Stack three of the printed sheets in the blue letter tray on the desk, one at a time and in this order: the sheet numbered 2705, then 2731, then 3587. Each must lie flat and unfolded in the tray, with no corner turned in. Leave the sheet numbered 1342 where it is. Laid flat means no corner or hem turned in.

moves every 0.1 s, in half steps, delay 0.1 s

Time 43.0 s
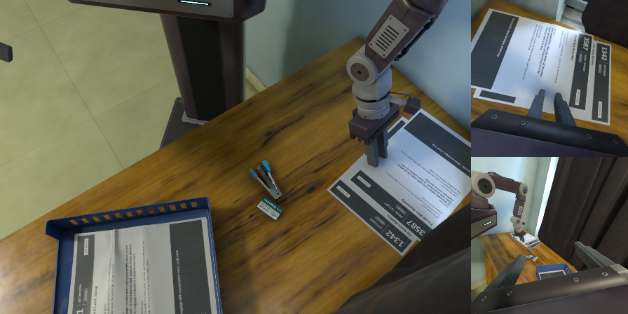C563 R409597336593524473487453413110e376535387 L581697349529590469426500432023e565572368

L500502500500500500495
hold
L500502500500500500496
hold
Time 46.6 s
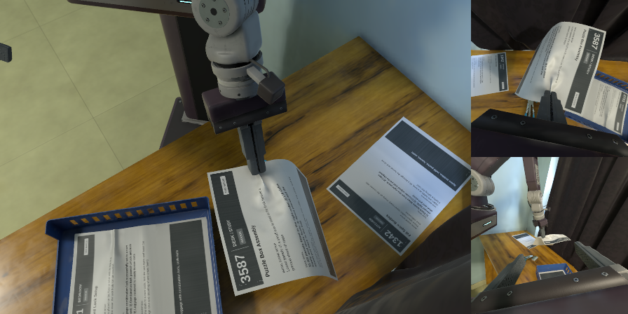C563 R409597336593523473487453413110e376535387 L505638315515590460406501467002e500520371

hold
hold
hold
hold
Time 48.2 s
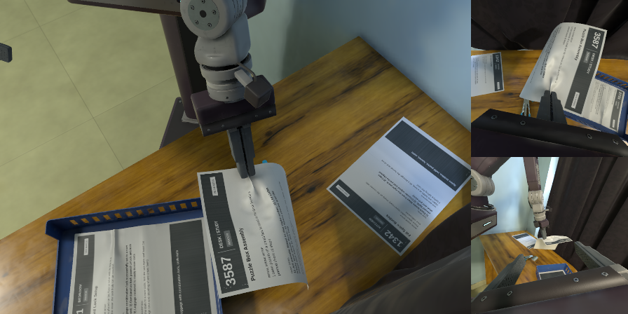C563 R409597336593523473487453413110e376535387 L502638314514590459405500468002e499520371

L479500499497504501500
L453500495497508501500
L426502488498512499500
L410504485496516499500
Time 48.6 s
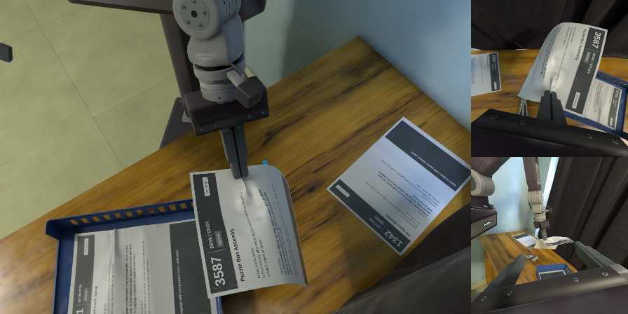C563 R409597336593524473487453413110e376535387 L497638314513590458404500471002e496520371

L397506485496516501500
L392510483496516501500
L394528484496512501500
L400546484496508501500
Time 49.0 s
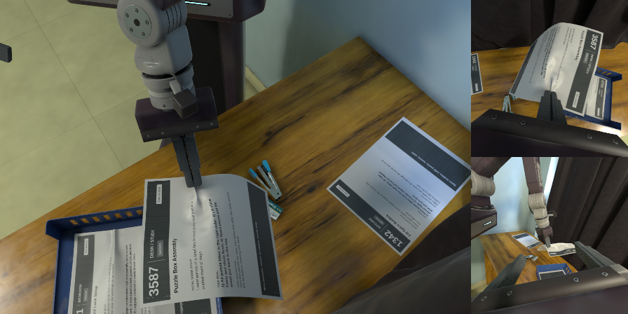C563 R409597336593524473487453413110e376535387 L477640310509589455402501481002e485524369

L404556485
L408562485
L414568486503502503500
L420570486507502504500
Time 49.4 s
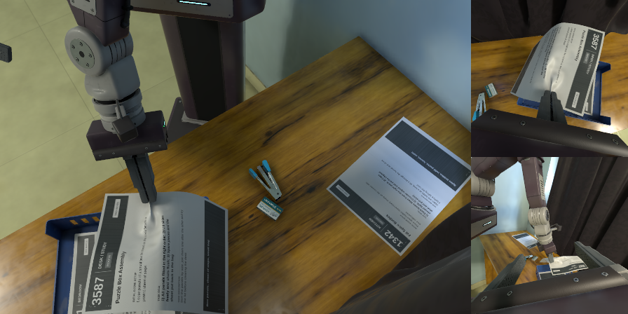C563 R409597336593524473487453413110e376535387 L457652307509588454401501484002e471537365

L422572487511500506500
L427574486513500504500
L434574489513502504500
L442574489513502506500
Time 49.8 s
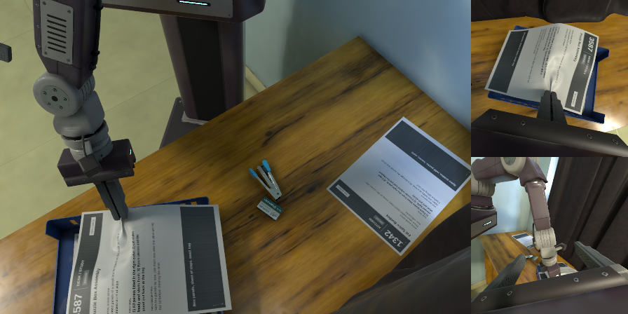C563 R409597336593524473487453413110e376535387 L440667305508592461401501483002e461554360

L454574491511502506500
L465572493507500504500
L478564497503500503500
L488556498
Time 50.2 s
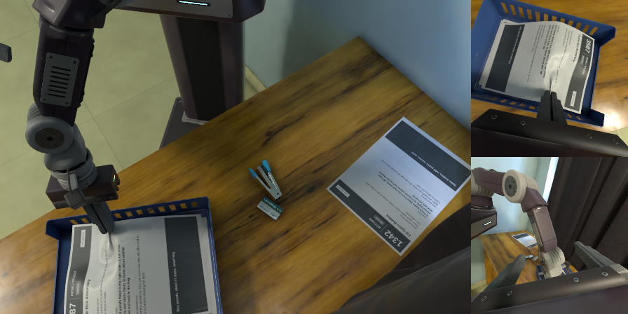C563 R409597336593524473487453413110e376535387 L430683303506595469401501484002e458574358

L494546498
L499538497
L501526498
L502518501
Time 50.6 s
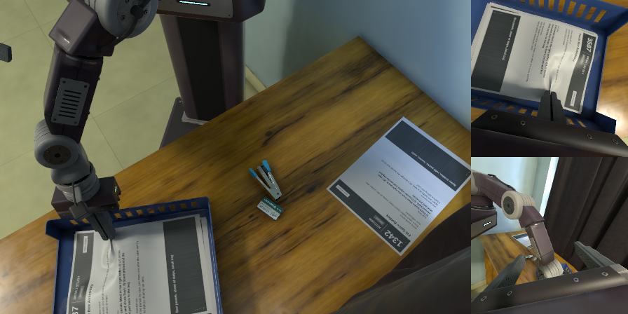C563 R409597336593523473487453413110e376535387 L428692303505595469401500484002e457586358

L502514501
L502510501
L504506501502500501500
hold
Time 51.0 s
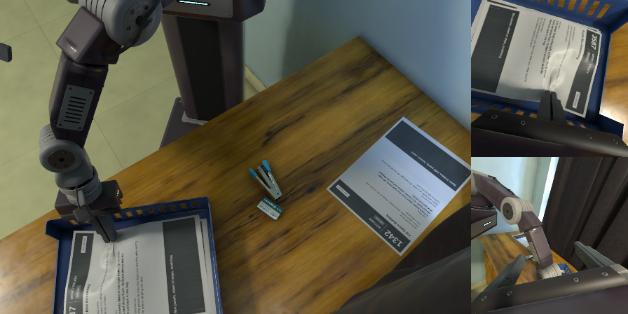C563 R409597337593523473487453413110e376535387 L427696302505595469401500484002e458590359

hold
hold
hold
L503502503500500500525
hold
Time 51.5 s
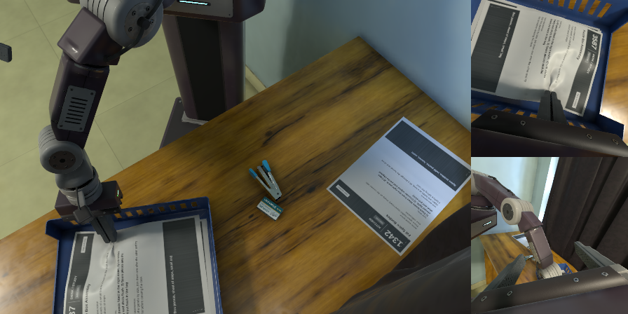C563 R409597336593523473487453413110e376535387 L427696302505595469401500484002e458591359

L504502501
hold
hold
hold
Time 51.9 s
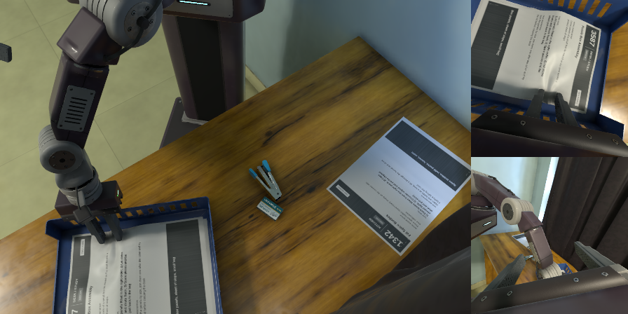C563 R409597336593523473487453413110e376535387 L427696302505595469401500484026e458590359

hold
hold
hold
L504482501
L504462501
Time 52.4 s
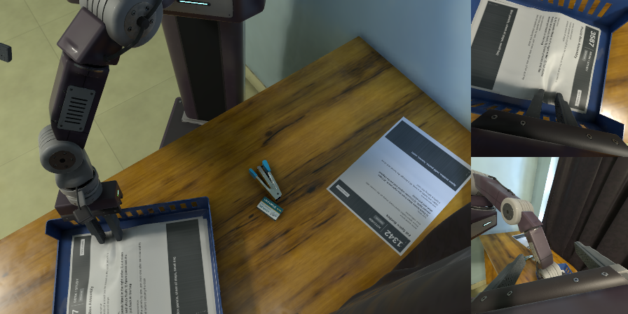C563 R409597336593523473487453413110e376535387 L427696302505595469401500484026e458590359

L502440501
L503428503
L503416503
L503410505
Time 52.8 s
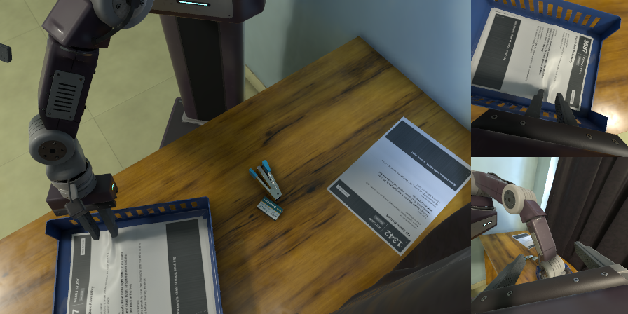C563 R409597336593523473487453413110e376535387 L427686302505595469401500484027e457578358

L501406509
L500408513
L501420515
L501434515
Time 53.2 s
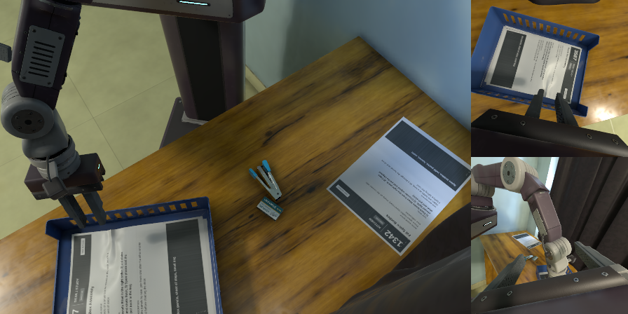C563 R409597336593523473487453413110e376535387 L427670303504595469401499484027e458562360

L500448513
L501462509
L503480505
L503492503
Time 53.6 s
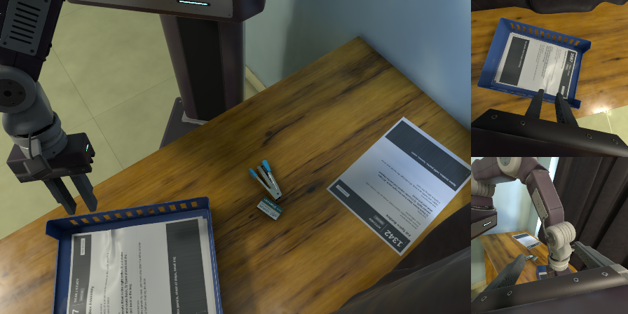C563 R409597336593523473487453413110e376535387 L427657306505595469401500484027e460553363

hold
hold
hold
hold
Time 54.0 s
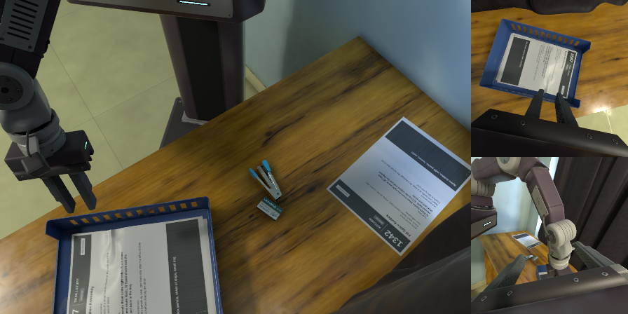C563 R409597336593523473487453413110e376535387 L427656306505595469401500484027e460552363

hold
hold
hold
hold
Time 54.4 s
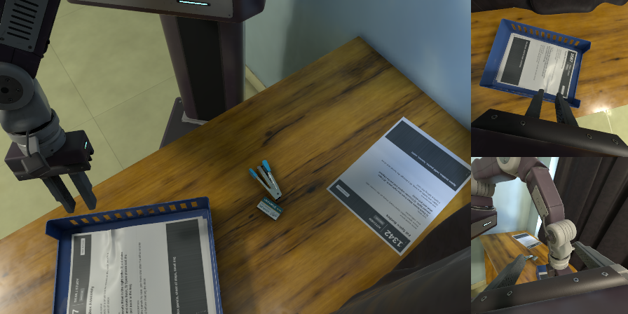C563 R409597336593523473487453413110e376535387 L427656306505595470401500484027e460552363

done
